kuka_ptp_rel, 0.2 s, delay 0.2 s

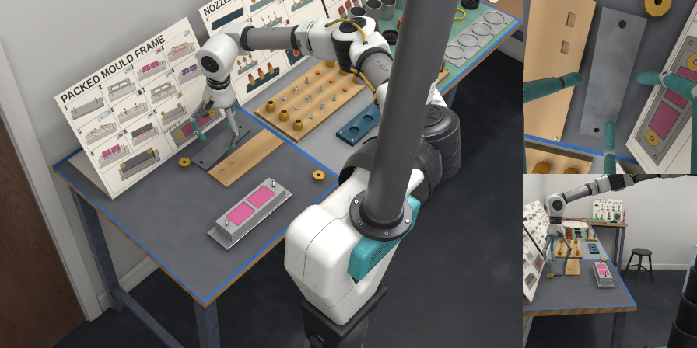R joints 73 40 -96 54 -92 67 -153, 638 -306 830, 2 -1 -100, 98 -19 2, 82, tips 0 -47 199, 41 24 199, -41 24 199. Torso joints 469. Base. Camera -283 517 2182, 43 -46 -78, -72 -69 1

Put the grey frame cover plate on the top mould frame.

PTP_REL {A1 -0.08, A2 -0.07, A3 0.10, A4 -0.11, A5 0.07, A6 -0.06, A7 -0.88}
GRIP(81.7)
